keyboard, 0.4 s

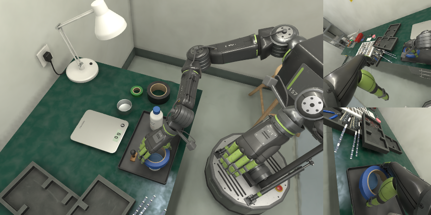R 3 878 369, 1 100 1, -90 1 -44, 96, tips 15 -11 123, 21 110 121, 4 109 125, -12 105 122, -28 102 104. L 233 595 254, 0 100 0, 90 0 45, 96, tips 15 12 123, 21 -106 124, 4 -106 125, -13 -107 122, -28 -104 102. Camera 955, 2 83 56, 100 -3 0

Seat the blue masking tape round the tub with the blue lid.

R> a1 f18 s10 x6
